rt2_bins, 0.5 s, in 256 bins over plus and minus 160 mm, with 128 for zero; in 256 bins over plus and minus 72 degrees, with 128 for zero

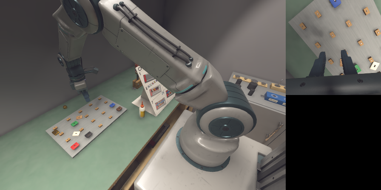R 641 48 115, -3 -7 -100, -88 47 0, 31. Base. Camera 82 300 562, 46 -63 -62, -80 -60 1

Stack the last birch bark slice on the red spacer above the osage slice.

0 134 178 82 134 125 120 182 128 128 128
